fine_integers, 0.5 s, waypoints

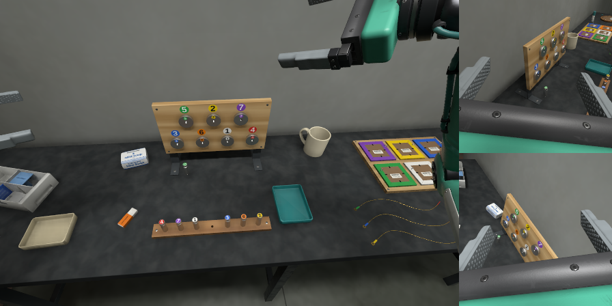R 488 -125 525, 63 71 -33, 75 -44 49, 110. L 492 394 376, 58 -80 -17, -81 -55 -19, 110. Camera 134 -2 630, 69 -3 -73, -4 -100 0
48813,-12521,52542,-18614,-15603,-17091,11000,49209,39365,37557,17622,-11317,16482,11000

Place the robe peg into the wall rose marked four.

49393,-6283,48067,-18255,-20738,-15460,10700,49216,39400,37540,17615,-11327,16487,11000
